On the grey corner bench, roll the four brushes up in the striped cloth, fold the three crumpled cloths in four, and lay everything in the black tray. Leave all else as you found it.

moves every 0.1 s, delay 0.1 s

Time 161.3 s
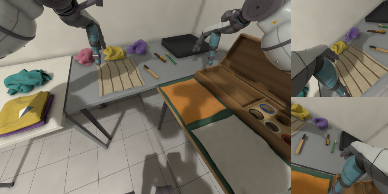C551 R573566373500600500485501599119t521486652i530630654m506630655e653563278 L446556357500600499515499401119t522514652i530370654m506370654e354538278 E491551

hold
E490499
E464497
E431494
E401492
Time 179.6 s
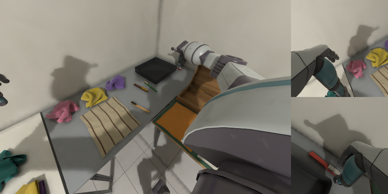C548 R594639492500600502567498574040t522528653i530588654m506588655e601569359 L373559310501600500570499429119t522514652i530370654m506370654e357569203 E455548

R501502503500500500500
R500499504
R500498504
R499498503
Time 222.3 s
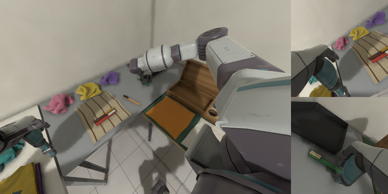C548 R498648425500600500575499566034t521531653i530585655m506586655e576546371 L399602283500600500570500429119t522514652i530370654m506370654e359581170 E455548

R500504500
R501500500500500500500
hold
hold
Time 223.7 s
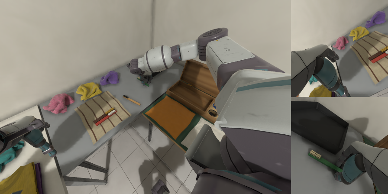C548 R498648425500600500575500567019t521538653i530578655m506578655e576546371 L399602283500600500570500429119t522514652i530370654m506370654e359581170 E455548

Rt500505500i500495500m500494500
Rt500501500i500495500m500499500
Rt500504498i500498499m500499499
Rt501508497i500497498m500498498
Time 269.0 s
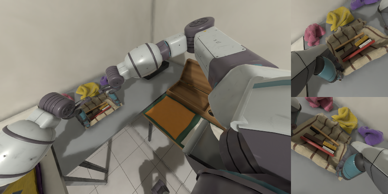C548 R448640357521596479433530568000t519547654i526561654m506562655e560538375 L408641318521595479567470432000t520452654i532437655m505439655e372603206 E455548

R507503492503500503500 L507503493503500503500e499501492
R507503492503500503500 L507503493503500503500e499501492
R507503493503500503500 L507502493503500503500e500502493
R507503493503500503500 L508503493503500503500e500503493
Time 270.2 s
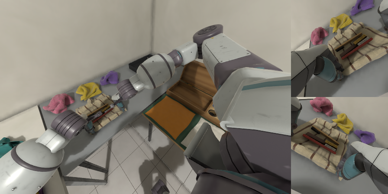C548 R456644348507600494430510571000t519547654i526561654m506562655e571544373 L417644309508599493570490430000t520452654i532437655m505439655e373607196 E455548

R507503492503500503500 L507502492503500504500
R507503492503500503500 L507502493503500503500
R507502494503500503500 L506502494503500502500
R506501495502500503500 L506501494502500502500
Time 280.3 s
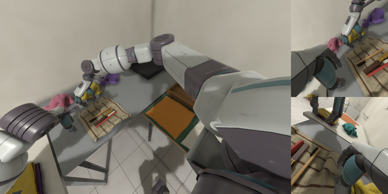C548 R396639360500600500426500432040t521527653i530588655m506588654e519552372 L402619306500600500571500429041t521473653i530412655m506412654e364594190 E455548

R500506499
R501506500
R501506500
R500505500
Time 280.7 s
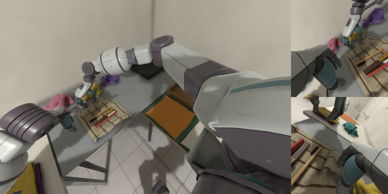C548 R396641360500600500426500432040t521527653i530588655m506588654e519553372 L402619306500600500571500429041t521473653i530412655m506412654e364594190 E455548

R500506499
R501506499
R501506500
R500506500
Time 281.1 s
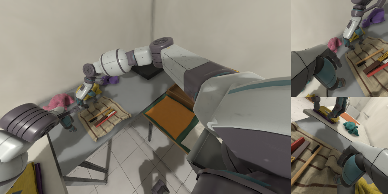C548 R396644360500600500426500432040t521527653i530588655m506588654e519555371 L402619306500600500571500429041t521473653i530412655m506412654e364594190 E455548

R500506499
R501506499
R501506500
R500505500
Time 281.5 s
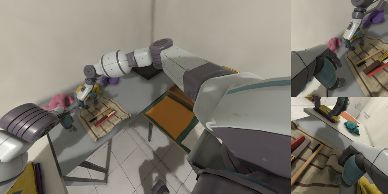C548 R397646360500600500426500432040t521527653i530588655m506588654e519557371 L402619306500600500571500429041t521473653i530412655m506412654e364594190 E455548

Re499498499
hold
hold
hold
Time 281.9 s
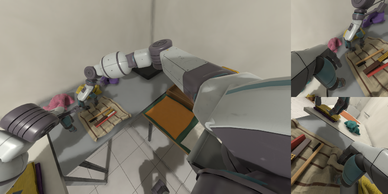C548 R396648360500600500426500432040t521527653i530588655m506588654e518557371 L401620306500600500571500429041t521473653i530412655m506412654e364594190 E455548

L500499500
hold
hold
R500500501
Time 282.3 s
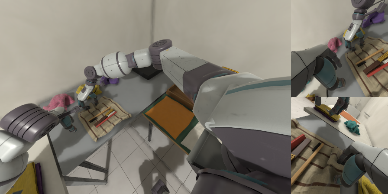C548 R396648360500600500426500432040t521527653i530588655m506588654e518557371 L401620306500600500571500429041t521473653i530412655m506412654e364594190 E455548

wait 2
Rt500501500i500499500m500499500
Rt500505500i500495500m500496500
Rm500495500
Rt500505500i500495500m500495500
Rt500504500i500495500m500495500
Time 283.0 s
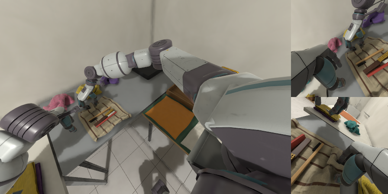C548 R396648360500600500426500432030t521532653i530583655m506583654e518557371 L401620306500600500571500429041t521473653i530412655m506412654e364594190 E455548

Rt500504500i500495500m500495500
Rt500504500i500495500m500495500
Rt500504500i500495500m500495500
Rt500504500i500495500m500495500
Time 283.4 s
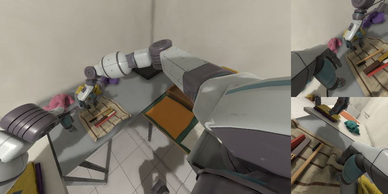C548 R396648360500600500426500432020t522537653i530577655m506578654e518557371 L401620306500600500571500429041t521473653i530412655m506412654e364594190 E455548

Rt500504500i500494500m500495500
Rt500504500i500494500m500495500
Rt500504500i500494500m500495500
Rt500504500i500494500m500495500
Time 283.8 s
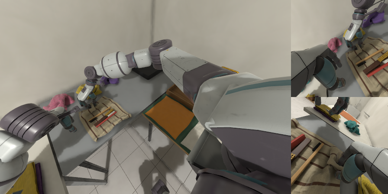C548 R396648360500600500426500432009t522541653i530570655m506571655e518557371 L402620306500600500571500429041t521473653i530412655m506412654e364594190 E455548

Rt500504500i500494500m500495500
Rt499504500i500493499m500495500
Rt499505500i500494499m500495500
Rt500505500m500495500
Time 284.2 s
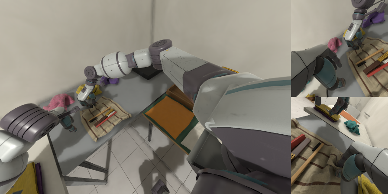C548 R396648360500600500426500432000t521545654i530564655m506564655e518557371 L402620306500600500571500429041t521473653i530412655m506412654e364594190 E455548

Rt500507500m500496500
Rt500505498i499495498m500499499
Rt501513496i499490497m500496498
Rt502519493i499486495m501494497
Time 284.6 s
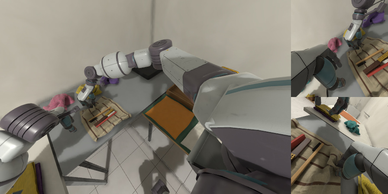C548 R396648360500600500426500432000t521546654i530564655m506562655e518557371 L401620306500600500571500429041t521473653i530412655m506412654e364594190 E455548

Rt503522492i499484494m501493497
hold
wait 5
R500500499
hold
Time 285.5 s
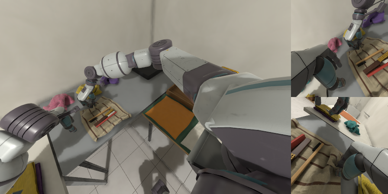C548 R396648360500600500426500432000t521546654i530563655m506560654e518557371 L401620306500600500571500429041t521473653i530412655m506412654e364594190 E455548

hold
R500498500
R500497500
R501495500
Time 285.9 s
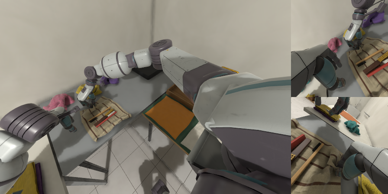C548 R396648360500600500426500432000t521546654i530563655m506560654e518557371 L402620306500600500571500429041t521473653i530412655m506412654e364594190 E455548

R501493499
R501492498
R501493498
R502493499
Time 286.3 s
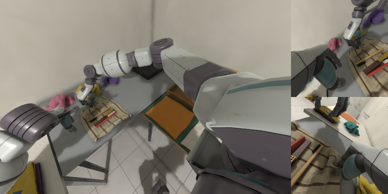C548 R397645360500600500426500432000t521546654i530563655m506560654e519555371 L401620306500600500571500429041t521473653i530412655m506412654e364594190 E455548

R502493499500499501500
R502494498
R502495498500500500500
R502494498e502493502
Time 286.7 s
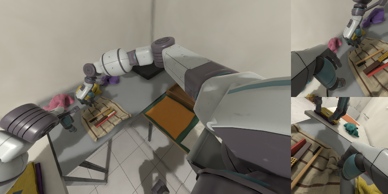C548 R397642359499600500427500432000t521546654i530563655m506560654e521554372 L401620306500600500571500429041t521473653i530412655m506412654e364594189 E455548

R502494498e502493502
R503494498e503495501
R503493498e504495501
R503494497
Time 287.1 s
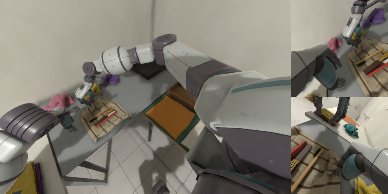C548 R399639358500600501427500432000t521546654i530563655m506560654e522551372 L402619306500600500571500429041t521473653i530412655m506412654e364594190 E455548

R504496496
R503494497
R504494497
R504495497
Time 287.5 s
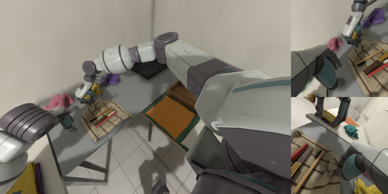C548 R400637357499600501427500432000t521546654i530563655m506560654e524550373 L402619306500600500571500429041t521473653i530412655m506412654e364594190 E455548

R505495497
R505496496
R504497497
R502498497
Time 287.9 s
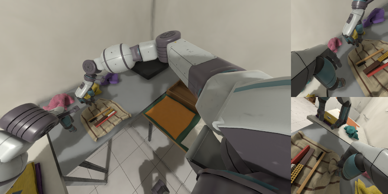C548 R402635355499600501427500432000t521546654i530563655m506560654e526548374 L402619306500600500571500429041t521473653i530412655m506412654e364594190 E455548

R501498498
hold
hold
R501500500
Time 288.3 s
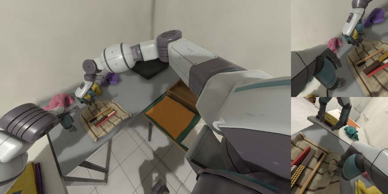C548 R403634354500600500427500432000t521546654i530563655m506560654e527548374 L402619306500600500571500429041t521473653i530412655m506412654e364594190 E455548

hold
R500500500
hold
hold
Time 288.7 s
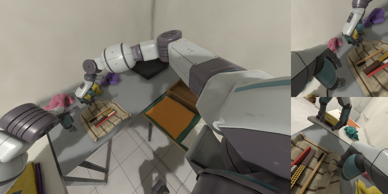C548 R403634354500600500427500432000t521546654i530563655m506560654e527548374 L402619306500600500571500429041t521473653i530412655m506412654e364594190 E455548

L495500501501504500500
L490500502501508501500
L485500503501512501500
L482500504501515500500
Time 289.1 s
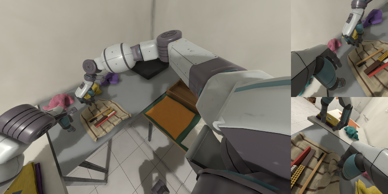C548 R403634354500600500427500432000t521546654i530563655m506560654e527548374 L399619306499600501565501424041t521473653i530412655m506412654e363592185 E455548

L479500505502516500500
L479500505502517501500
L480500506503517501500e495486480
L480500507503517500500
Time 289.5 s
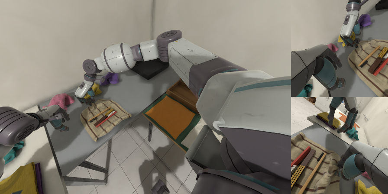C548 R403634354500600500427500432000t521546654i530563655m506560654e527548374 L392619308499600502548503412041t521473653i530412655m506412654e361589179 E455548

L481499507502517500500
L482499508502517500500
L482499509503516500500
L483500510503516501500
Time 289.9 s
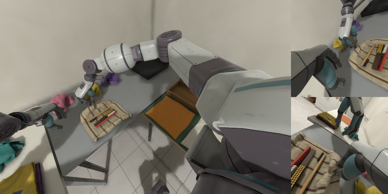C548 R403634355500600500427500432000t521546654i530563655m506560654e527548374 L384619312499600505524505403041t521473653i530412655m506412654e359584174 E455548

L484500511502517501500
L485500512502517500500
L486501513503516499500
L486502513504516499500
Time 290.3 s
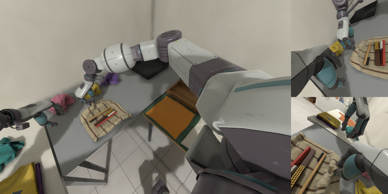C548 R403634354500600500427500432000t521546654i530563655m506560654e527548374 L377619316500600508500508400041t521473653i530412655m506412654e358581174 E455548

L486503513504516499500
L485504512503516498500
L486506513503516498500
L486506514504516499500
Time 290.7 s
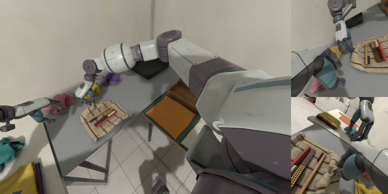C548 R403634354500600501427500432000t521546654i530563655m506560654e527548374 L371621322505599513476514404041t521473653i530412655m506412654e358582178 E455548

L487508514504516499500e502505521
L487508515504516499500
L487509515503516499500
L489510515503516499500
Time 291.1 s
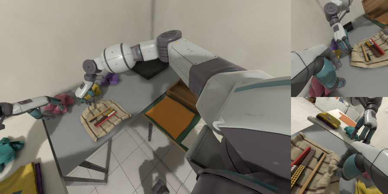C548 R403634354500600500427500432000t521546654i530563655m506560654e527548374 L366623328510598517455520413041t521473653i530412655m506412654e359584187 E455548

L491509514503514499500
L492507512503512499500
L494505509502509500500
L496504507501506500500
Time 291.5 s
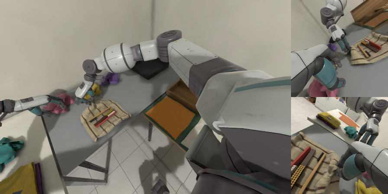C548 R403634354500600500427500432000t521546654i530563655m506560654e527548374 L362627334516597519438525426041t521473653i530412655m506412654e362588199 E455548

L498502503500503500500
hold
hold
hold
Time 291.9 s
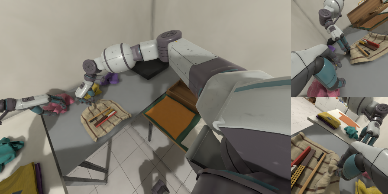C548 R403634354500600500427500432000t521546654i530563655m506560654e527548374 L361628336518597519434526430041t521473653i530412655m506412654e363588204 E455548

R501499499501500501500
R503498497502500502500
R505497496503500503500
R506496496504500504500
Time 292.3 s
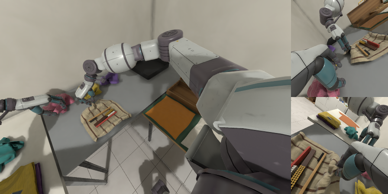C548 R403633354498600502427500432000t521546654i530563655m506560654e528548374 L361628336518597519434526430041t521473653i530412655m506412654e363588204 E455548

R506496495505500504500e512490502
R505496494505500505500e512489502
R505496494505500505500
R506497495504500504500
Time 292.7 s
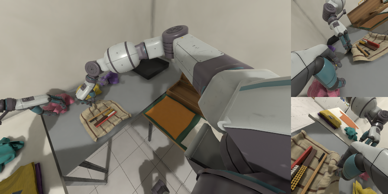C548 R405632352491599510427500432000t521546654i530563655m506560654e533544375 L361628336518597519434526430041t521473653i530412655m506412654e363588204 E455548

R506498495504500504500
R506499495505500504500
R505499495505500505500
R505499494505500505500
